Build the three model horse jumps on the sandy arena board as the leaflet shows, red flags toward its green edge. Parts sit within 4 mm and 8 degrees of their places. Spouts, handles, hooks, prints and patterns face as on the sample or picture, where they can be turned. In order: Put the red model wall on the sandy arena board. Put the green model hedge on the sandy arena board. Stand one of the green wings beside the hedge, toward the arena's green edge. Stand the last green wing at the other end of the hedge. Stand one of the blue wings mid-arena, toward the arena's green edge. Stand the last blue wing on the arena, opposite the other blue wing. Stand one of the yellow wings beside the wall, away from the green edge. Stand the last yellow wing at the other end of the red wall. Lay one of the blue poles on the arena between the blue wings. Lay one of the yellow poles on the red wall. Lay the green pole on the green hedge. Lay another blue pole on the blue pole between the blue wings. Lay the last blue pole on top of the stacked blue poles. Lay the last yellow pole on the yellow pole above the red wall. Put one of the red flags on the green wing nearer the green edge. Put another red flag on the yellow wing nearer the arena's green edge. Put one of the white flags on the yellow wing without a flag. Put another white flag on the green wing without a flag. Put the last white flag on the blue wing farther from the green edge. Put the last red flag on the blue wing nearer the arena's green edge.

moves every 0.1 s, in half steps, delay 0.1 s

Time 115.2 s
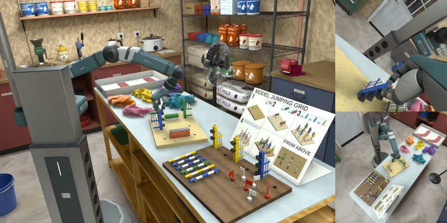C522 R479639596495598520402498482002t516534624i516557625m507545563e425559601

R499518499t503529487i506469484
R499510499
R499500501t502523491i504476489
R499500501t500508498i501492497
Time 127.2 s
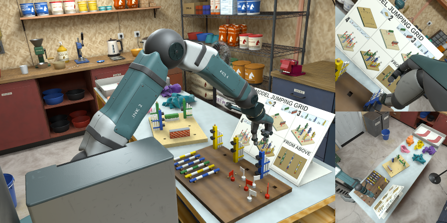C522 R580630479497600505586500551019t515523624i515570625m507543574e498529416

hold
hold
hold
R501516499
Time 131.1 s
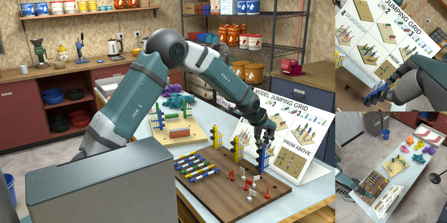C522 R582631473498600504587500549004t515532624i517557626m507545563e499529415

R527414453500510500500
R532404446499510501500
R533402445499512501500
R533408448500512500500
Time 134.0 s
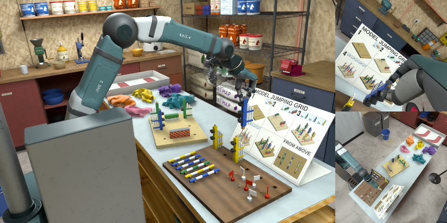C522 R568594503498600505594500535004t516532624i517557625m507546562e465520452

B573500500
B575500500
B576500499
B576500499
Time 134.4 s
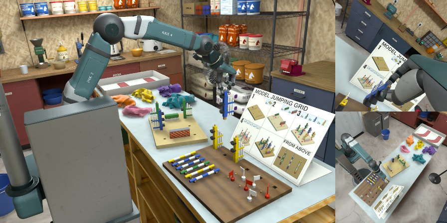C522 R554594530498600505594500534004t516532624i517557625m507546562e451520479

B576500499
B577500499
B576500499
B575500499
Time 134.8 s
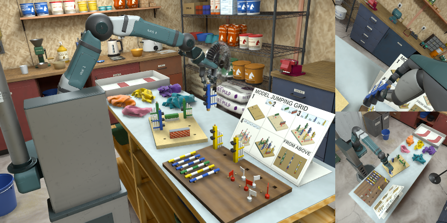C522 R542594555498600505594500534004t516532624i517557625m507546562e437520508

B573500499
B570500499
B568500500
B565500500
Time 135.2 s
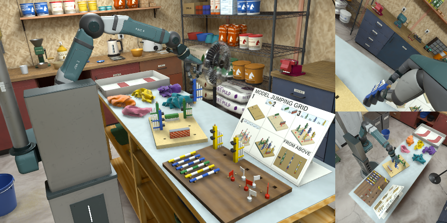C522 R526594586498600505594500534004t516532624i517557625m507546562e423520536

B562500500
B558500499
B554500499
B549500499
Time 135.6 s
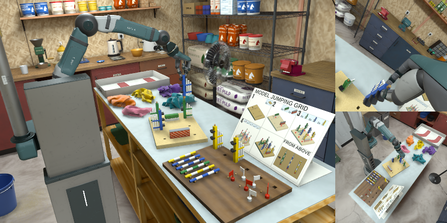C522 R514594610498600505594500534004t516532624i517557625m507546562e411520559

B545500500
B541500500
B535500500
B530500499
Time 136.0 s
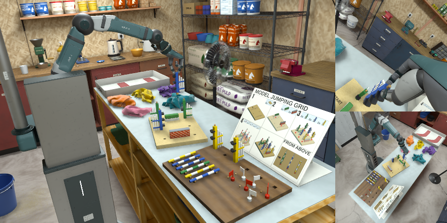C522 R505594627498600505594500534004t516532624i517557625m507546562e402520576

B524500499
B519500500
B513500500
B507500500
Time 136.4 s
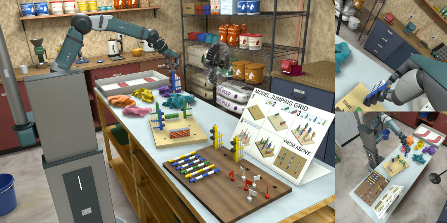C522 R501595636498600505594500534004t516532624i517557625m507546562e397520586

hold
Rt503517495
hold
hold
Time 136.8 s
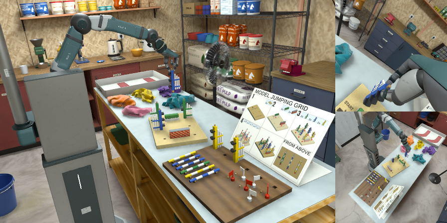C522 R500594637498600505594500534004t516532624i517557626m507546562e396520588

R511500479500504500500
R524500456499508499500
R539500434499510499500
R547500418499512499500
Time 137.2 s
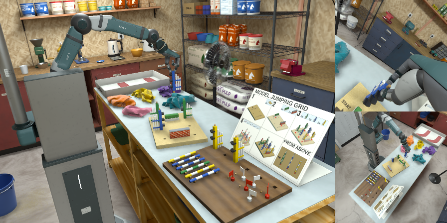C522 R502595633499600505595500531004t517532624i517557626m507546562e397520587

R553504407497514497500
R553514404497514497500
R547542416499514499500
R538572432499510499500
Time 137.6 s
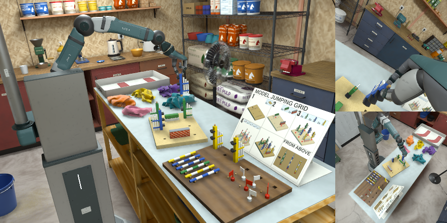C522 R513596616501600503598499522004t517532624i517557626m507546562e402522582

R524596456499506499500
R514606474499504499500
R506604483
R505596487500502500500
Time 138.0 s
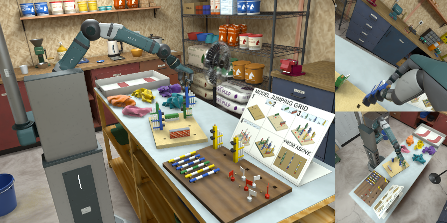C522 R519614606501600503599498516004t517532624i517557626m507546562e410528581

R505576490
R505556493
R502528496
hold
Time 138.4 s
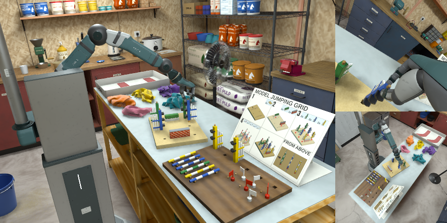C522 R520630604501600502599499515004t517532624i517557626m507546562e417534581

R499498499500500500500
R500498500
R500500500
R500506503497496500500
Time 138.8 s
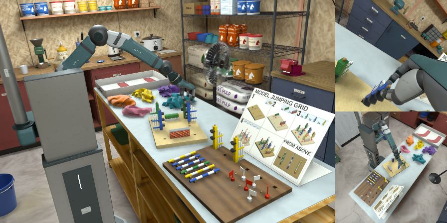C522 R520632603501600502599499515004t517532624i517557626m507546562e417534581

R500512506494492500500
hold
R499504501
R499506499
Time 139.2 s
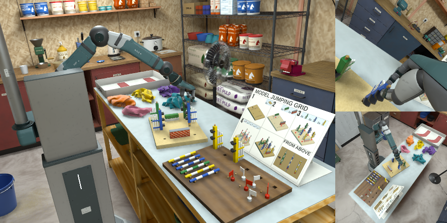C522 R520634604501600500598499518004t517532624i517557626m507546562e418535581

R499512499
R500514500
R500514500
R500508500
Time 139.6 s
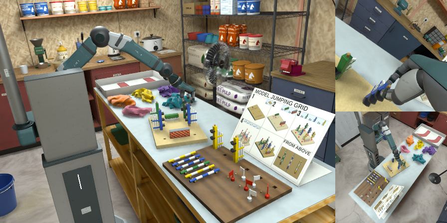C522 R520636604501600500598499519004t517532624i517557626m507546562e418536582

hold
hold
R500506497501504501500t502524490i504476489m500499501
R500506494504508502500t503530487i505471485
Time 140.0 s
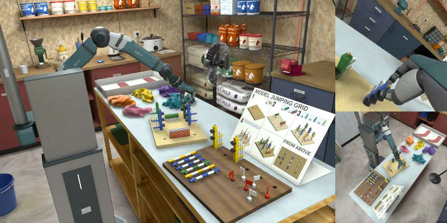C522 R520636604501600500598499518004t517532624i517557626m507546562e419536582

R502506493504508502500t503531486i506469484
R502508493504508502500
R500514494504506502500m500501499
R497524497
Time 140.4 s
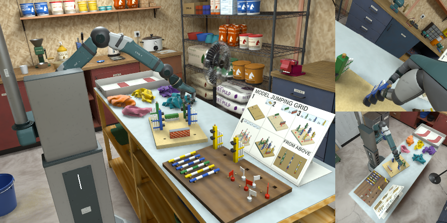C522 R520637603501600503599499513002t516534624i516557626m507545563e419536581

R499530499
R499534499
R499530499
hold
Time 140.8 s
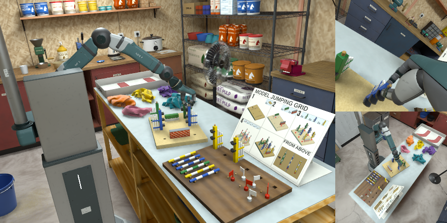C522 R520639603501600504599498512003t516533624i516557625m507546562e420537581

R499512499
R499502499t502523491i505475489
R499502499t500508498i501491497
Rt500499500i500501500
